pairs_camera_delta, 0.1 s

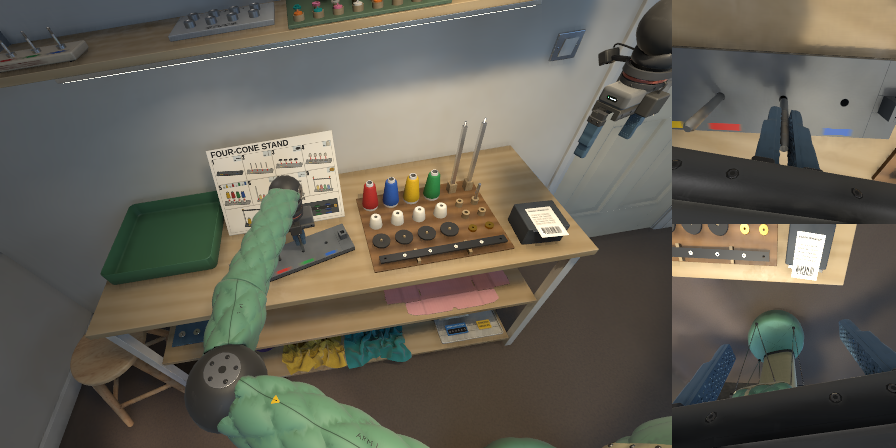R 540 -167 646, 11 66 75, 91 -36 19, 110. L -112 51 1011, 11 66 75, 98 -21 5, 9. Base. Camera 855, -11 -66 -75

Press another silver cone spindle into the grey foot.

R: position x=+0 y=+0 z=+0 | L: position x=+1 y=+7 z=+8 rotation rx=+0.1 ry=+0.0 rz=+0.0 grip=-9 | base forward=+0 left=+0 turn_left=+0.0
